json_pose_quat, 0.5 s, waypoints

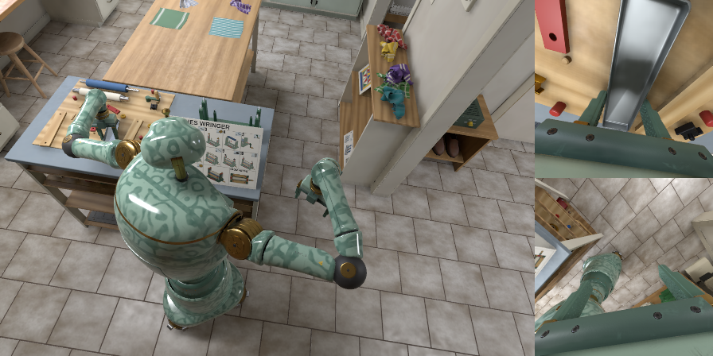R 341 -330 278, 0 0 -100, 0 -100 0, 110. L 158 678 26, -20 -17 -97, 67 -74 0, 55. Base. Camera -206 -439 1219, 48 27 -84, 60 -80 9
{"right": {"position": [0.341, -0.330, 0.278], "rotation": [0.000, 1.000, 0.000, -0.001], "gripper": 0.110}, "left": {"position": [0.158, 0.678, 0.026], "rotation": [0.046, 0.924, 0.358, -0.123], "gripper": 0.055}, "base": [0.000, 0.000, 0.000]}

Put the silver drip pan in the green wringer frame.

{"left": {"position": [0.167, 0.672, 0.058], "rotation": [0.048, 0.930, 0.344, -0.120], "gripper": 0.045}}
